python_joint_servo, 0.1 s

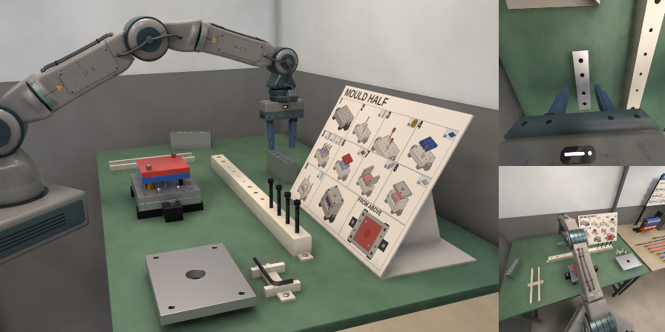R joints 40 56 3 51 -2 73 -89, 593 -426 945, 0 0 -100, -78 63 0, 50. Torso joints 508. Base. Camera -532 -1006 1263, 82 50 -29, 51 -86 -3
arm.servo_j([0.694, 0.984, 0.044, 0.893, -0.033, 1.265, -1.547])
arm.gripper.move(0.050)
torso.move(0.508)
base.move(0.000, 0.000, 0.000)

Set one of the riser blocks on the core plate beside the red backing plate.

arm.servo_j([0.694, 0.986, 0.044, 0.907, -0.033, 1.249, -1.546])
